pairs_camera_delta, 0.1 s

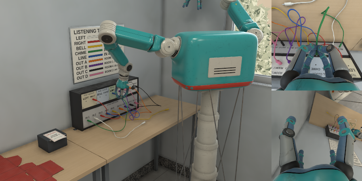R 403 -596 1860, -12 91 39, -91 5 -40, 126, tips 0 -73 123, 72 0 123, 0 72 123, -72 0 123. L -95 42 1663, -15 89 43, 7 45 -89, 5, tips 0 6 121, 7 0 122, 0 -12 124, -12 0 125. Base. Camera 1485, -1 -96 -29

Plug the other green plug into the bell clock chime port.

R: position x=-1 y=+0 z=+0 rotation rx=+0.0 ry=+0.0 rz=-0.1 middle middle_x=+0 middle_y=+0 middle_z=+0 | L: position x=-31 y=-7 z=+35 rotation rx=+0.0 ry=-3.5 rz=-1.2 grip=-5 thumb thumb_x=+0 thumb_y=-16 thumb_z=-12 index index_x=-26 index_y=+0 index_z=-21 middle middle_x=+0 middle_y=+31 middle_z=-24 ring ring_x=+33 ring_y=+0 ring_z=-25 | base forward=+0 left=+0 turn_left=+0.0
